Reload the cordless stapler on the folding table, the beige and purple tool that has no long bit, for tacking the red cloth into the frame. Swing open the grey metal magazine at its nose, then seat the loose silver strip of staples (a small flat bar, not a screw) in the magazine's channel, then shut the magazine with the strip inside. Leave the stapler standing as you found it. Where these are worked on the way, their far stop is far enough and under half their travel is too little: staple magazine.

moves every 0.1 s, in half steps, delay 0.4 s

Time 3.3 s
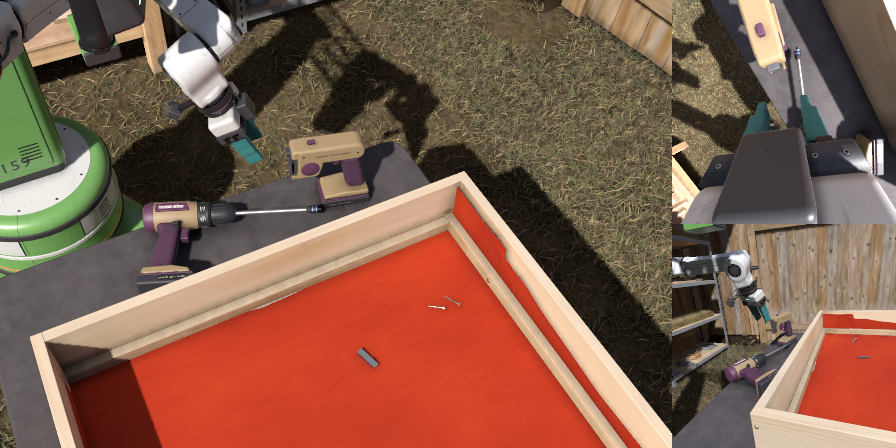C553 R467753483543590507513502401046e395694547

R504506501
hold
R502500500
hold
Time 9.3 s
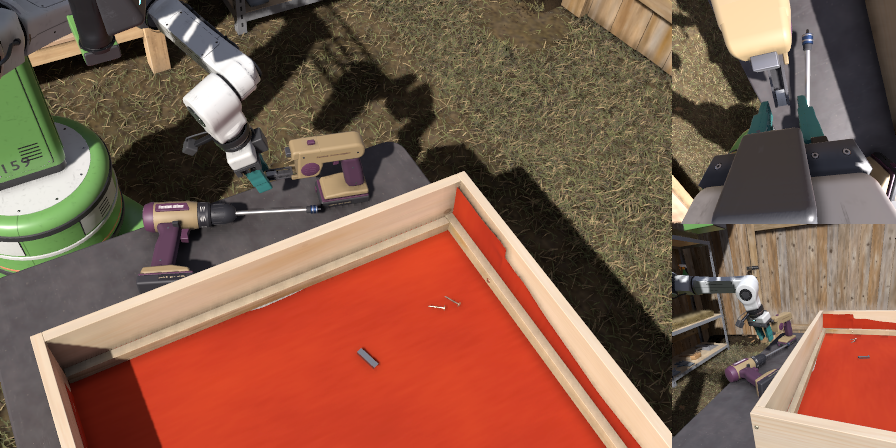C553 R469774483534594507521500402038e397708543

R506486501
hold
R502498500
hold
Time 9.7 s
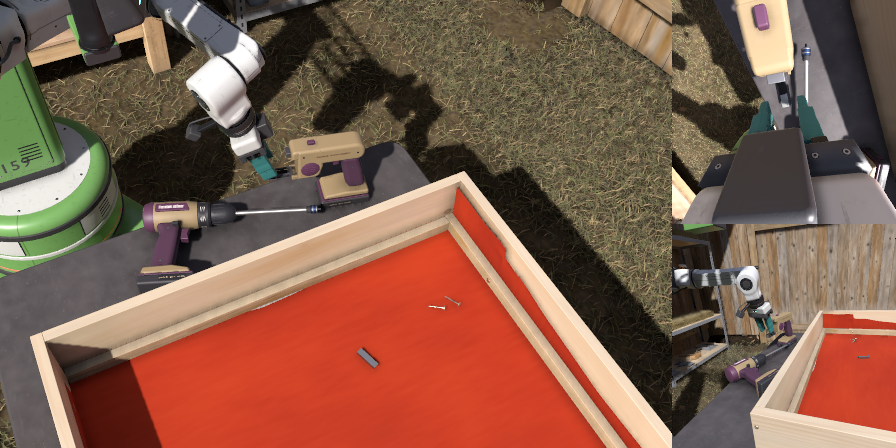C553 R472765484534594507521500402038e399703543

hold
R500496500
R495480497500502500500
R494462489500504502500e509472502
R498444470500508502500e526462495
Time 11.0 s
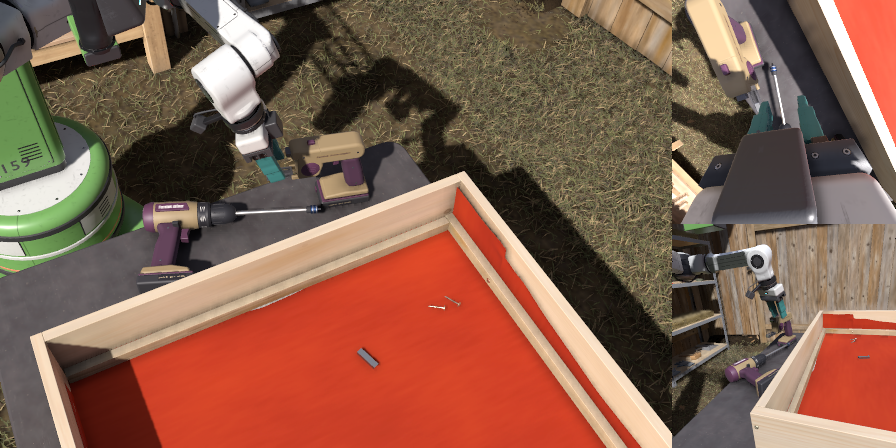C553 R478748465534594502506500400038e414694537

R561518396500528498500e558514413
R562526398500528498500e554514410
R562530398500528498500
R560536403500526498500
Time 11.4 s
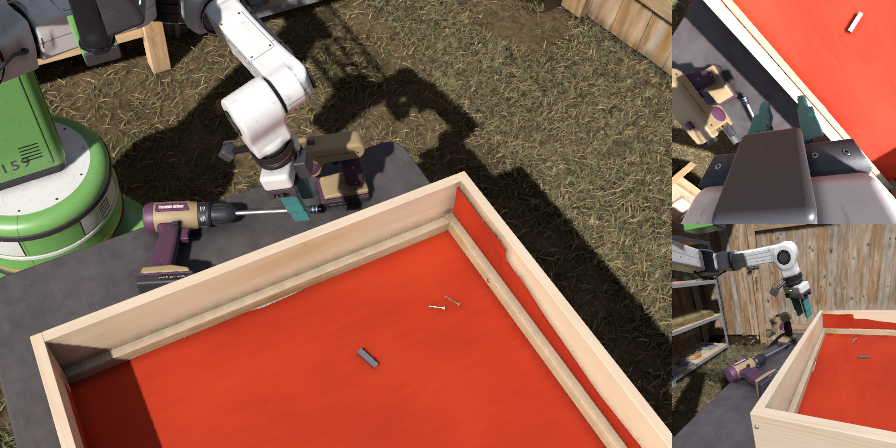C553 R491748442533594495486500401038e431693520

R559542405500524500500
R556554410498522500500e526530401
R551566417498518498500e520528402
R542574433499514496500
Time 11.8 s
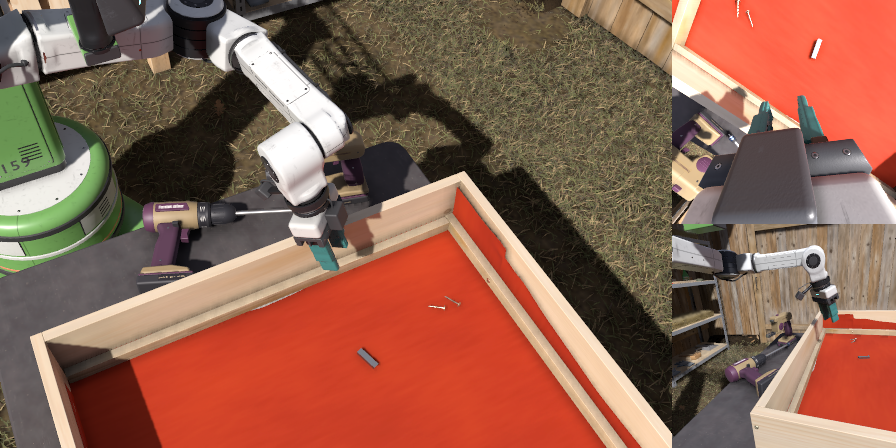C553 R506755418532594488464500407038e445697496

R531576451500510498500
R519568472500506498500
R510558488
R504540497
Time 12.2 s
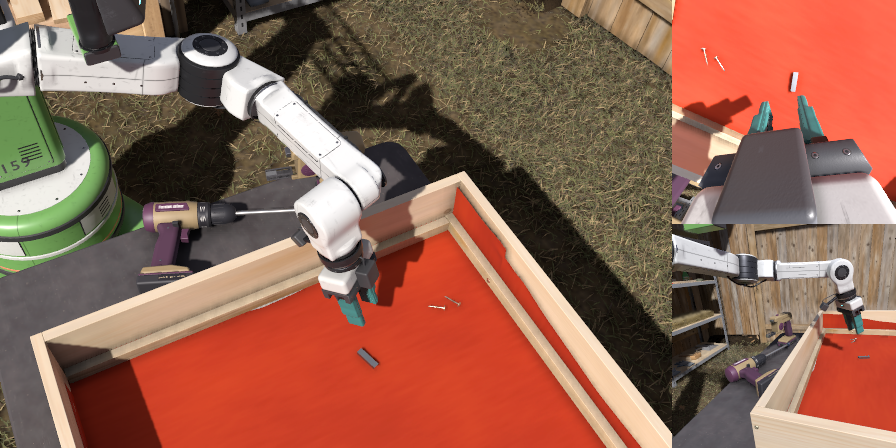C553 R516766402529594484452500412038e449701479

R500526500
R500512500
R498508502
hold
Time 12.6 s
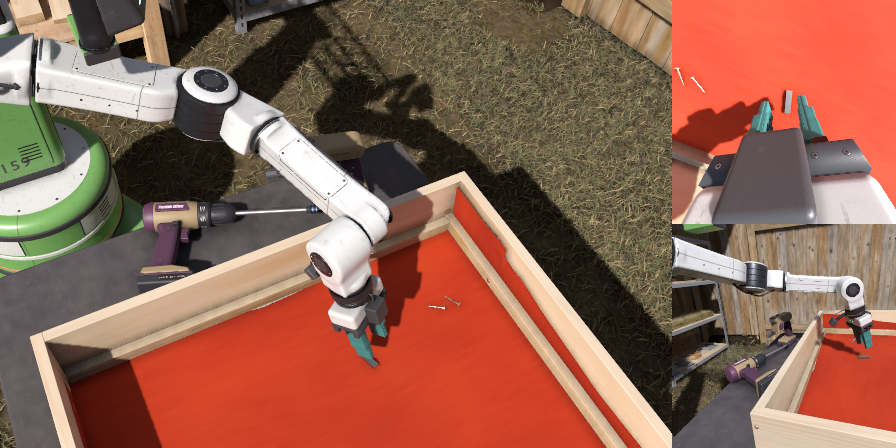C553 R519780396529594483449500414038e449709467

hold
R500498500
hold
hold
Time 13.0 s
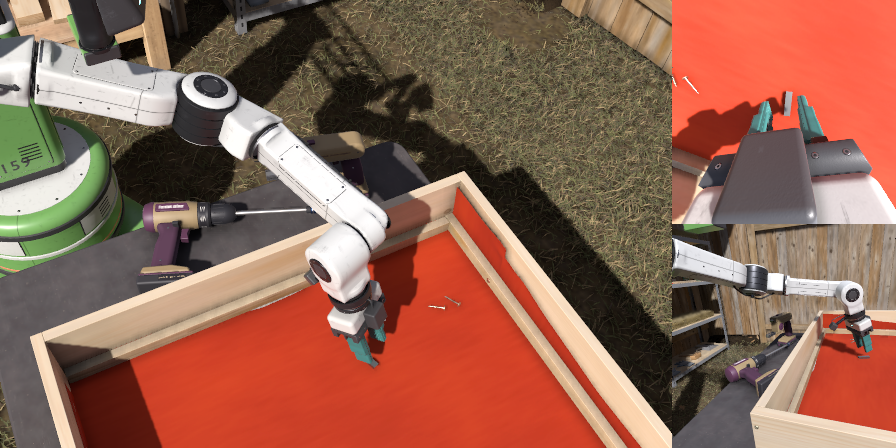C553 R519782396530594483449500414038e448711467

hold
R498508500500500500488
R496518501
R496524501
R498522500
R500520500
R498518500
R498512500
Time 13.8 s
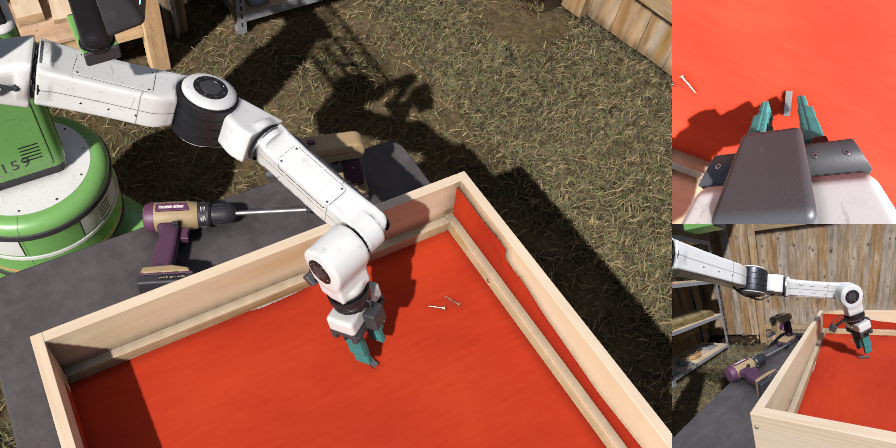C553 R519785396529594483449500414038e448713466

R500506500
hold
R500500500
R500500500500500500483
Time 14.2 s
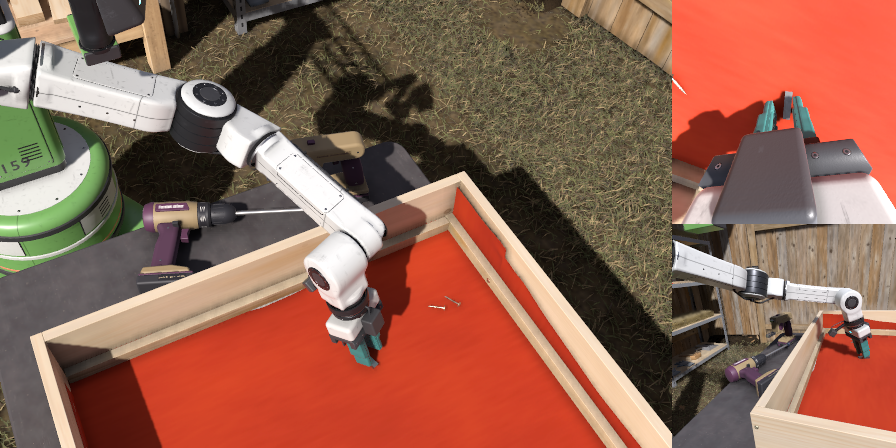C553 R519789396529594483449500414026e447715466

hold
hold
hold
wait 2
R500498500500500500497
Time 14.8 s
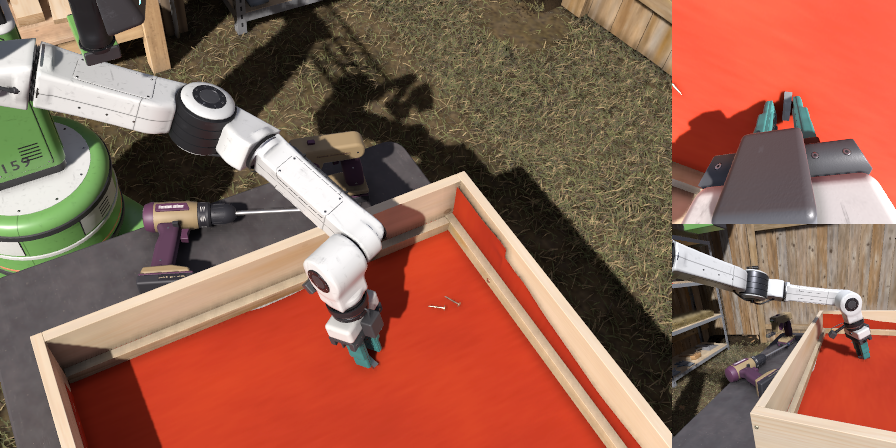C553 R519790396529594483449500414026e447715465

hold
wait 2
R497480505500498500500e506482511
R494458511500496500500e509472525
R483438526500492500500
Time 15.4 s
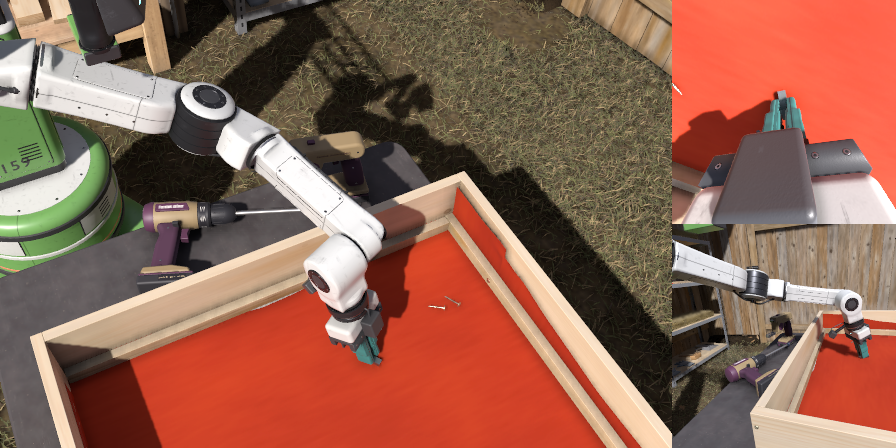C553 R519790396529594483449500414010e447715465

R469430541500490500500
R458422557500486500500
R448420569500482502500
R442424579500480502500e484458595
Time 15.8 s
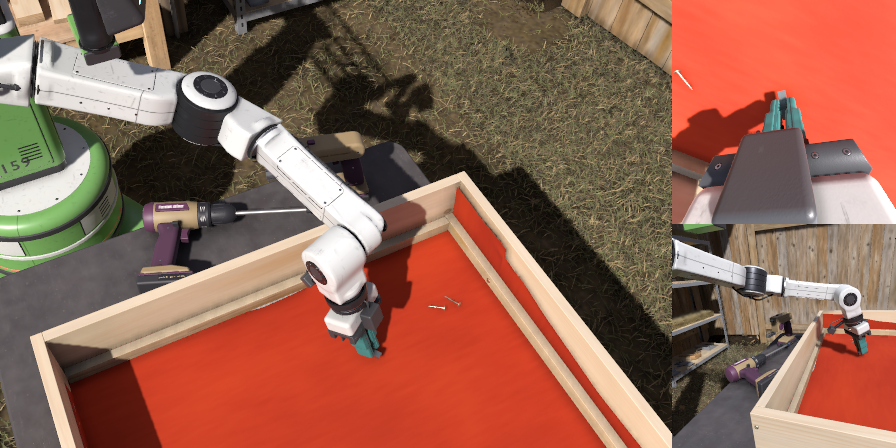C553 R518784398530594483451500413010e448712468

R441428583500478502500e478456594
R439432585500476502500e471460591
R438436588500476502500e464466588
R436440590500474502500e461468581
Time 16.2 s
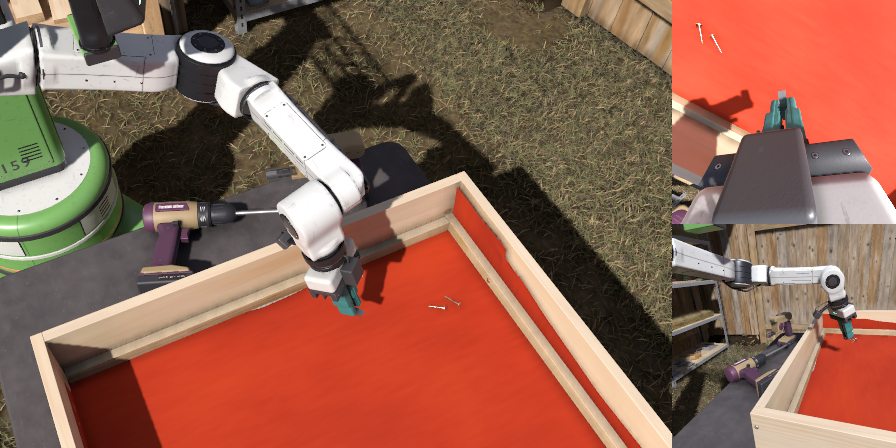C553 R507765412532594487463500407010e446703491

R436444592500474502500e455470580
R437448594500474502500e450470577
R438452598500474502500e440472581
R438460602500476502500e433478576
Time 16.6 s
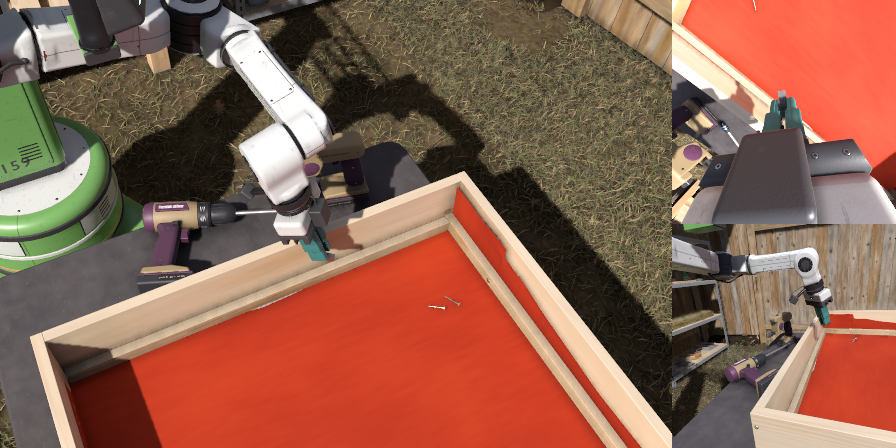C553 R493752431534594493480500402010e438695510

R439470604500476502500e425480576
R446486608500478500500
R452504611502478500500
R469538604500480502500
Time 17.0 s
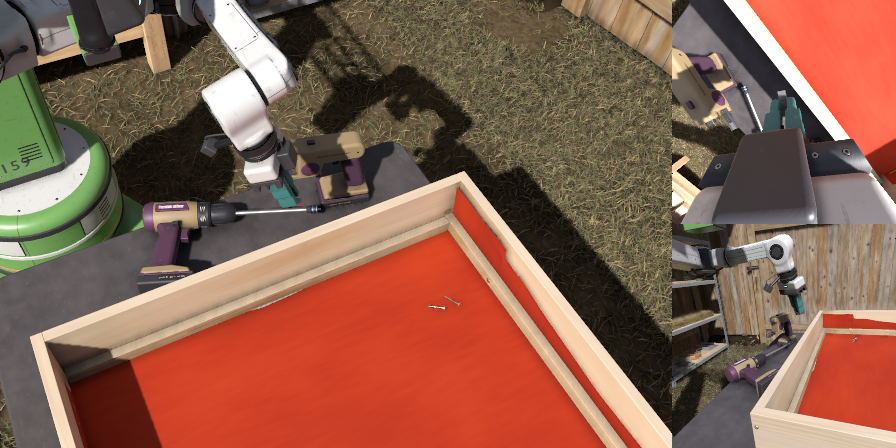C553 R480742451534594499498499400010e426689527

R489568588500484502500e430538538
R508582564500488502500e459538518
R520582541500492500500
R523572522
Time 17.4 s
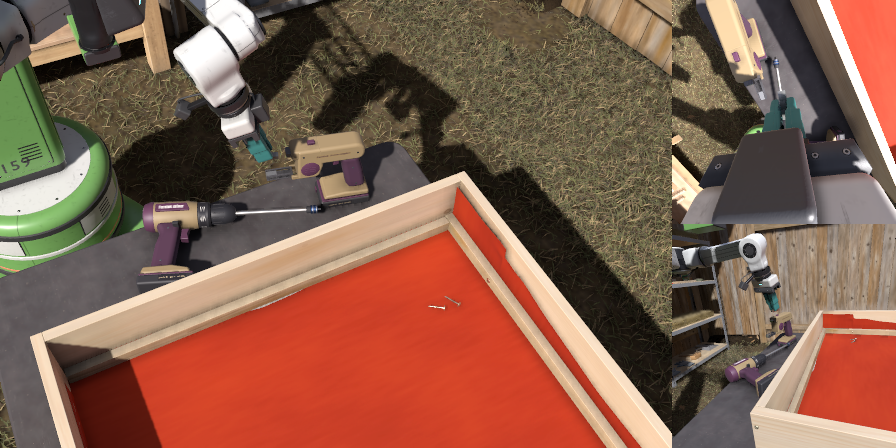C553 R471741471535594504513500401010e411689539

R519556513502498500500
R513536506
R509522502
R506510501
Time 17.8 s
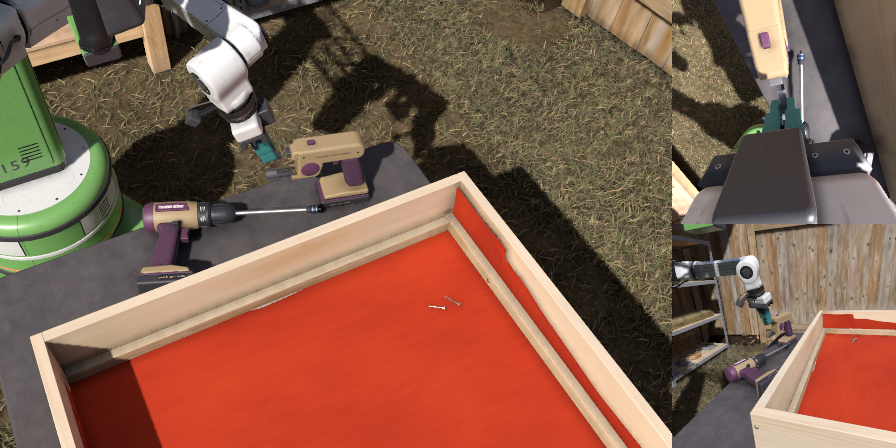C553 R473759484533594506520499402010e401698544

R504506499
hold
hold
hold
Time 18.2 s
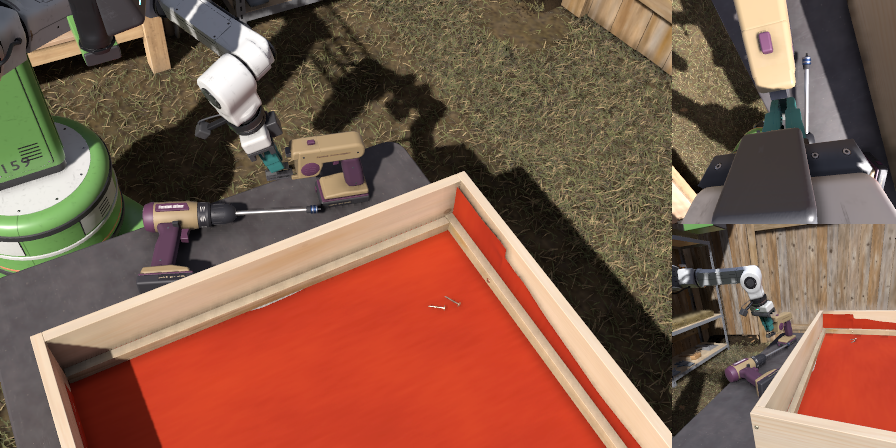C553 R475766485533594507521500402010e401703542

R498502502
R498506502
R500506500
hold
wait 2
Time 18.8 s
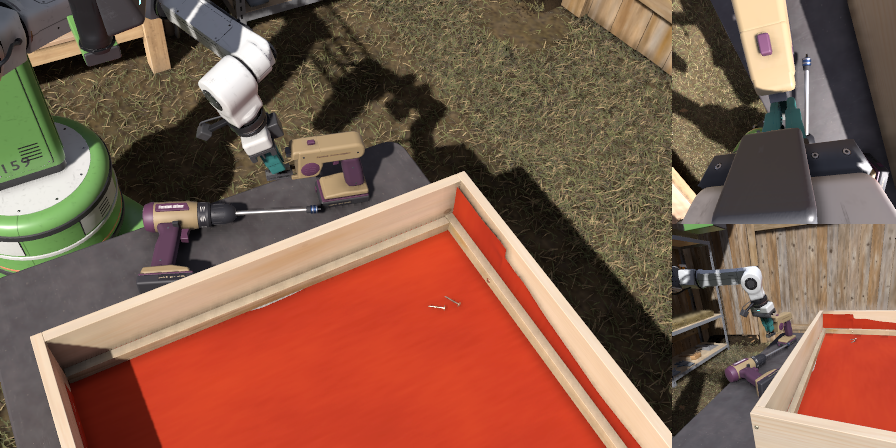C553 R476767485533594507521500402010e401704542

R500504500
R500508500
R498508500
hold
hold
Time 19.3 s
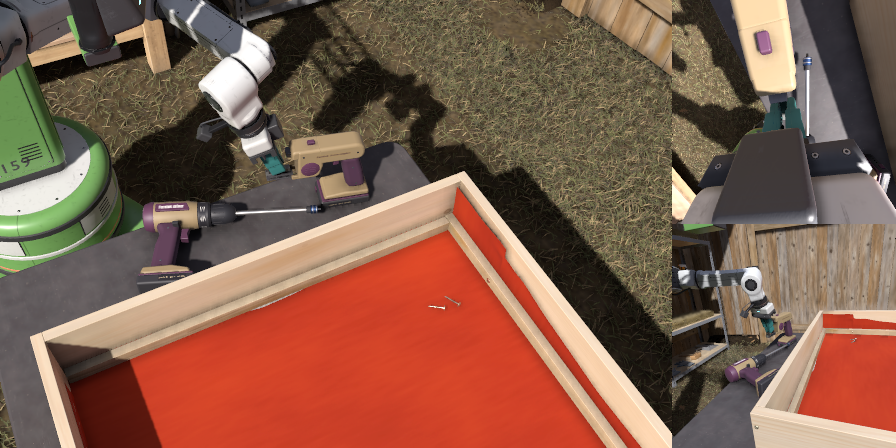C553 R476768485533594507521500402010e401705542

R500498500
hold
hold
R500500500500500500520
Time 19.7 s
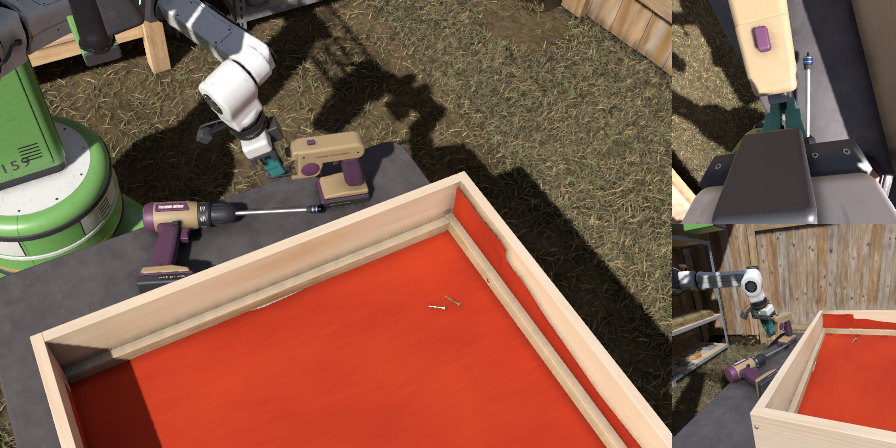C553 R476769485533594507521500402010e401705542

hold
hold
R500500500
hold
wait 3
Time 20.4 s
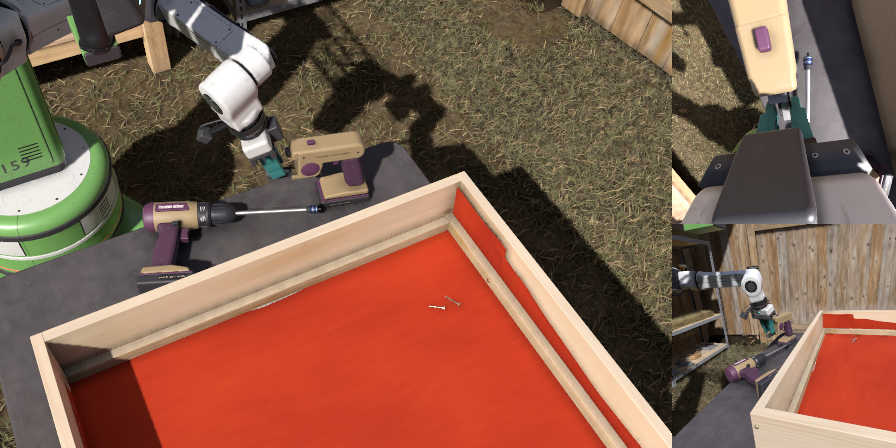C553 R476769485533594507521500402026e401705542

R494508499
R485516497e494504501
R478524494e489508504
R476526494
R479526496
R483518497
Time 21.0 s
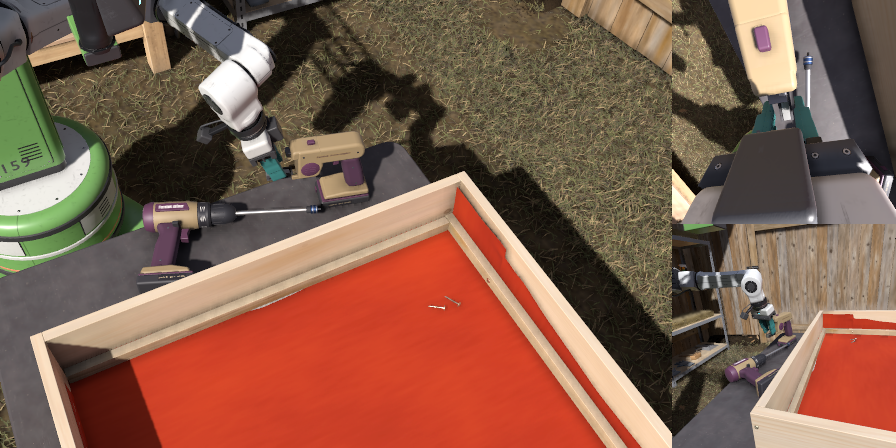C553 R475770485533594507521500402030e401706542

R489512496
R494506499500500500488
R496504501
R498502500
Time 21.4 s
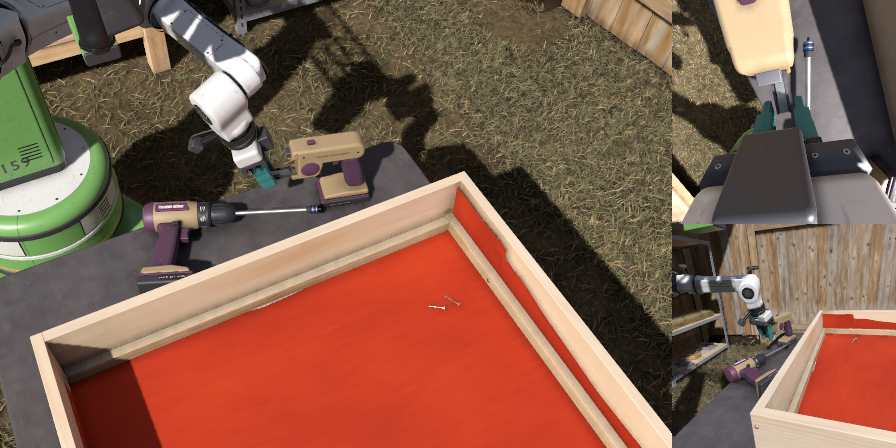C553 R471775484533594507521500402030e398708542

R498502498
hold
hold
hold
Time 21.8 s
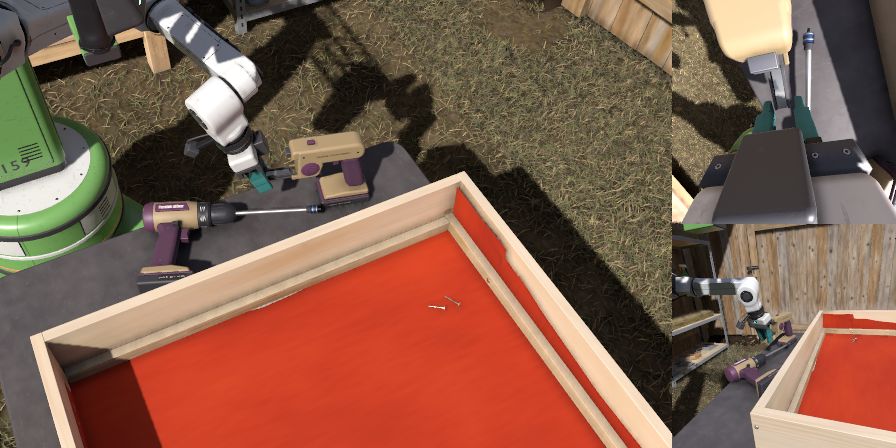C553 R469777484533594507521500402030e397710542

hold
hold
hold
hold
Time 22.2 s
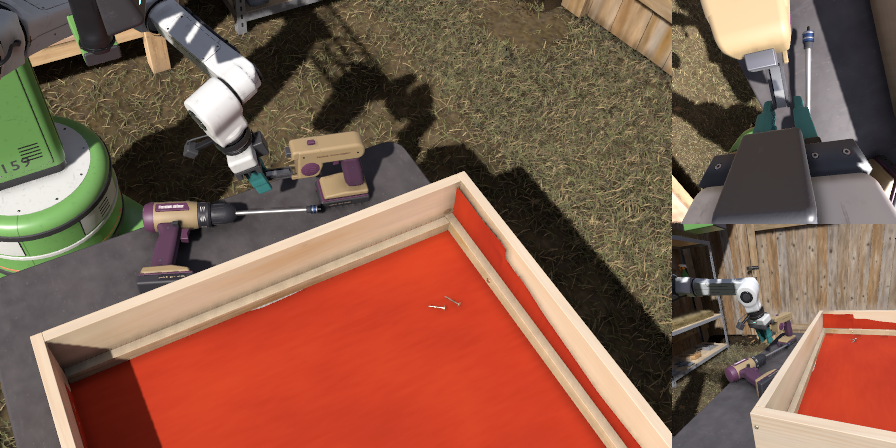C553 R469777483533594507521500402024e397710542

R500496502500500498500
R502490502501500496500
R502482502500500492500
R504478501502500489500
R506476501504500487500
R510474500503500485500
R513472502503500483500
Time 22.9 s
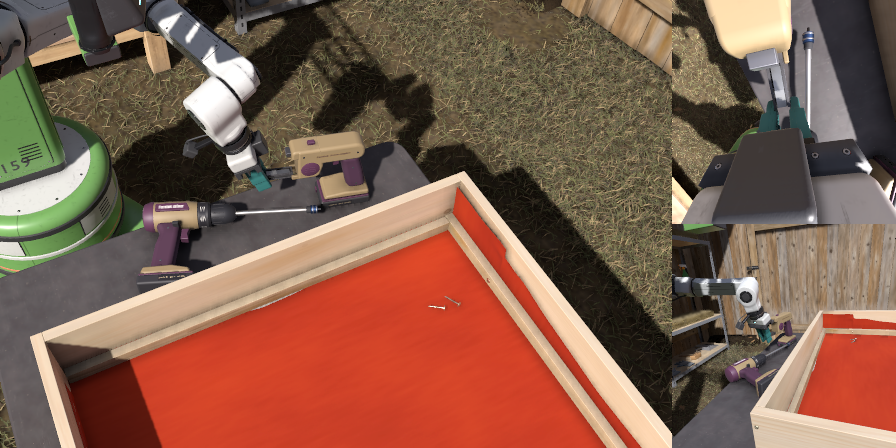C553 R469777483535594508521500402019e397710543

R517474503503500483500
R519476504503500483500e497488505
R521478504503500485500e500492502
R521484504502500489500e500496502
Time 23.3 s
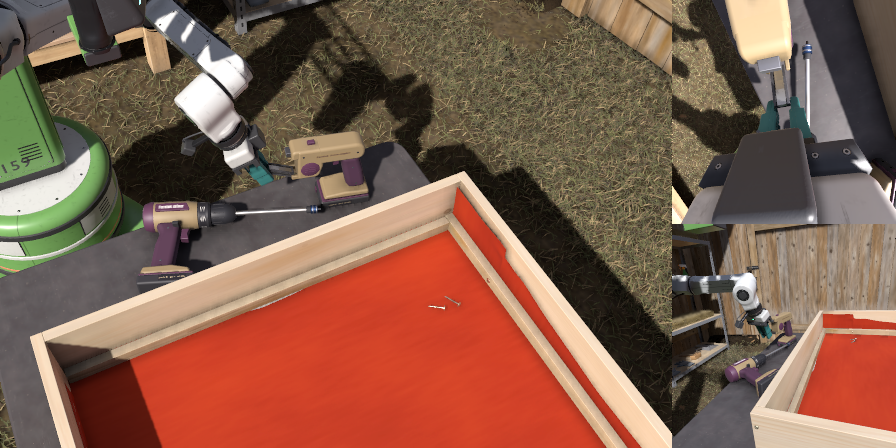C553 R470772484543590509521500402019e395708544

R521486504500500492500
R521488504
R517492503
R513494504
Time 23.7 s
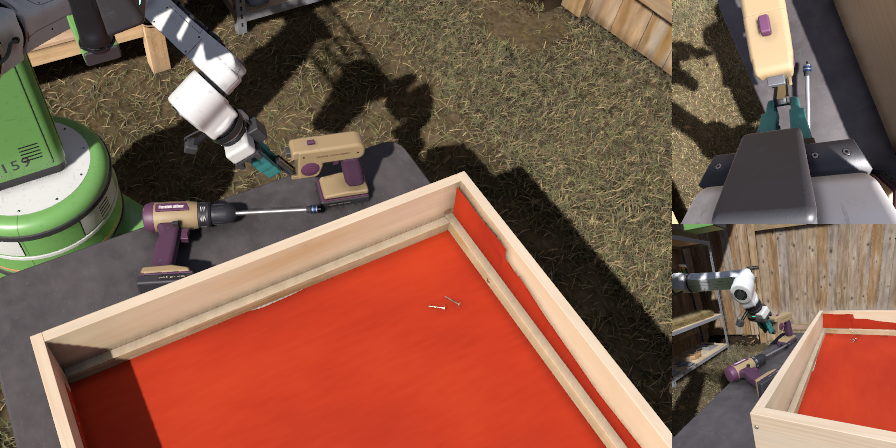C553 R474767485553584512521500402019e395707544

R511496502
R508498500
R504498501
hold
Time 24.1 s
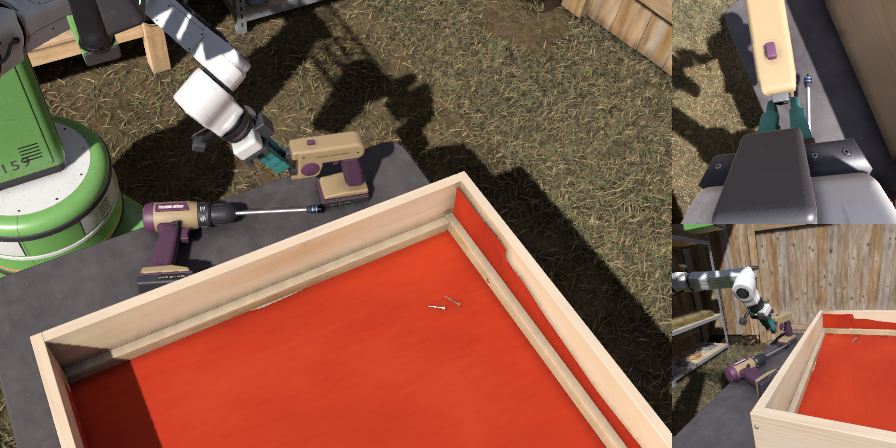C553 R479765486556582512522500402019e396706544

hold
R500500500500500500500
hold
hold
hold
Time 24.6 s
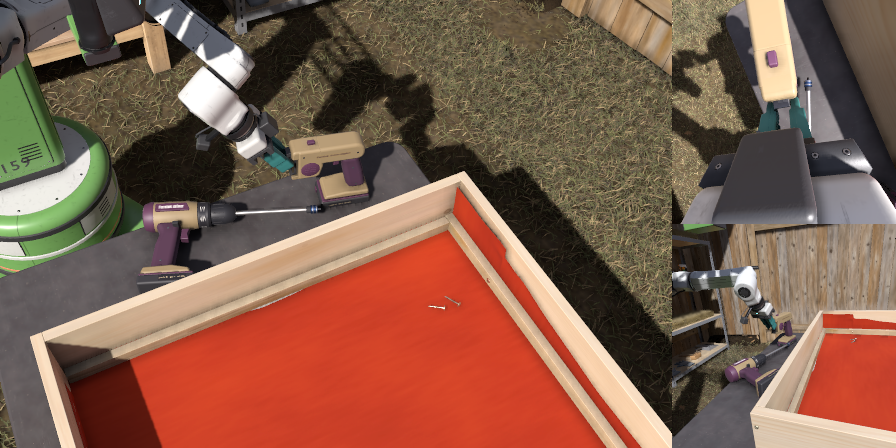C553 R480764486555582512521500402019e397706544

R500500500500500500515
hold
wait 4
R496496499500500500540
R483492497500500502540
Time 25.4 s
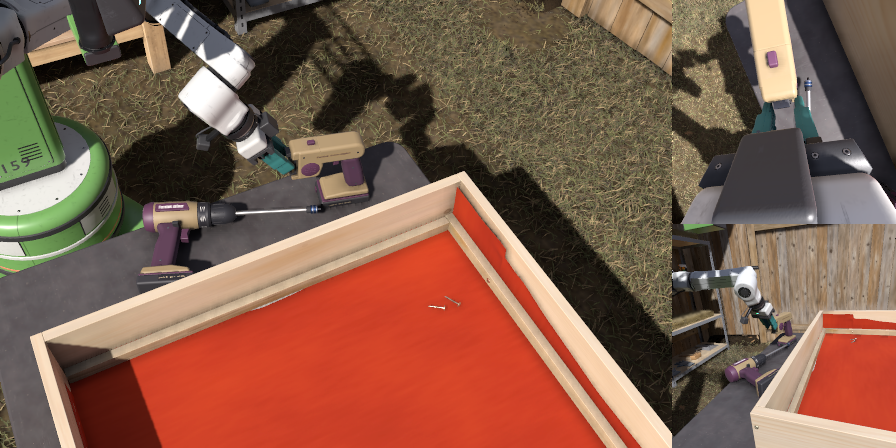C553 R480764486555582512521500402034e397706544

R468482494498500509540
R455468490497500517538
R449458490496502521500
R451452489494502524500
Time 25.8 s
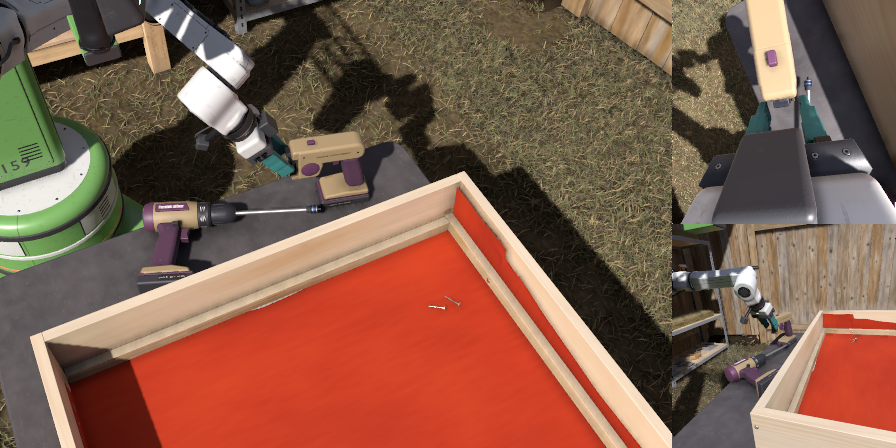C553 R479764486555582512521500402047e397706544

R458450492494500524500e507456505
R470456494496500519500
R481466496498500513500
R487478496499500506500
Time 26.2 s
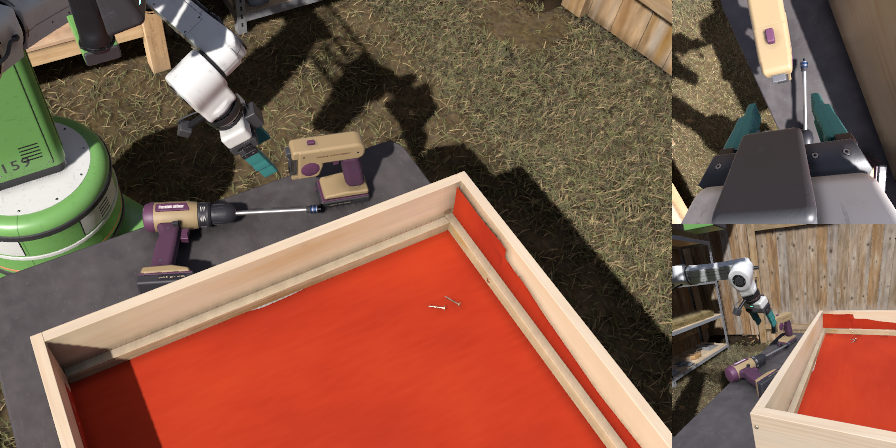C553 R470757484545589509521500402077e396702545

R493486497
hold
hold
hold
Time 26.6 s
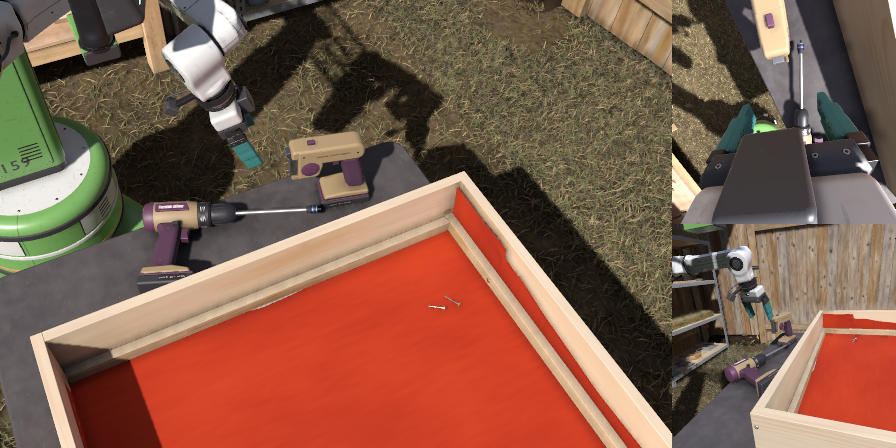C553 R464748482534594507521500402090e397694546

hold
hold
hold
hold
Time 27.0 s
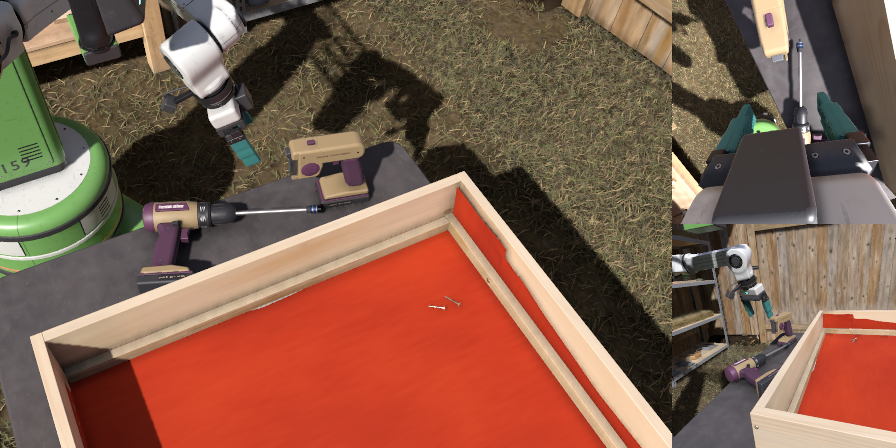C553 R463747482534594507521500402090e397693546

hold
hold
hold
hold
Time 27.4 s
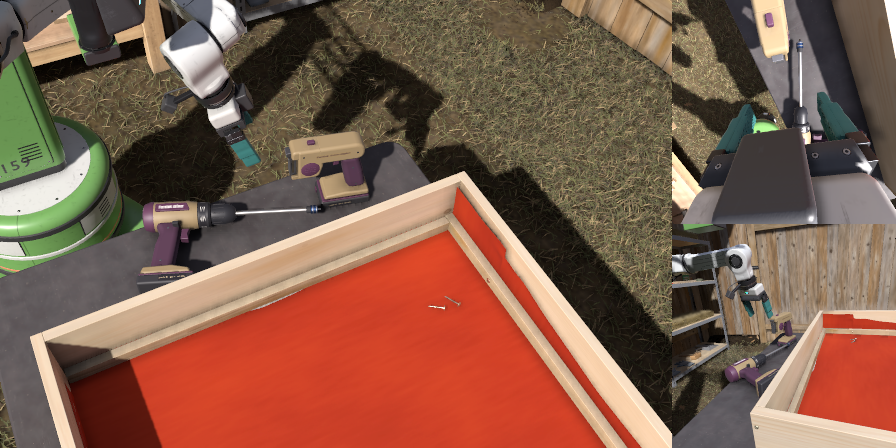C553 R463747482534594507521500402090e397693546

hold
hold
hold
hold
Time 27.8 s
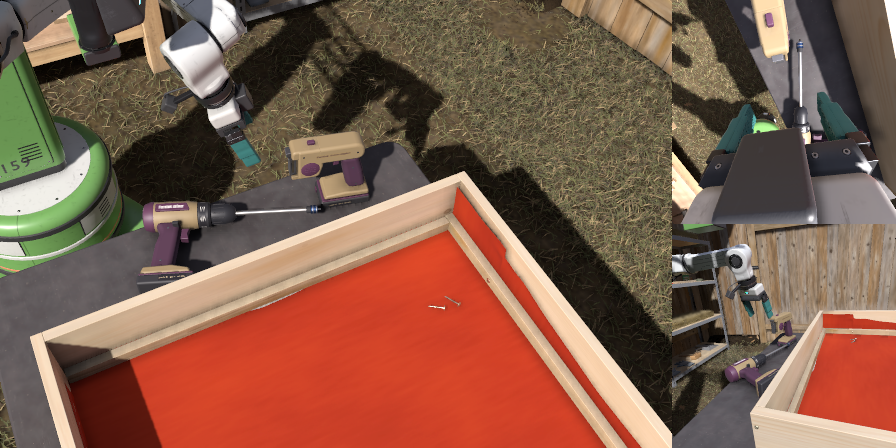C553 R463747482534594507521500402090e397693546

done
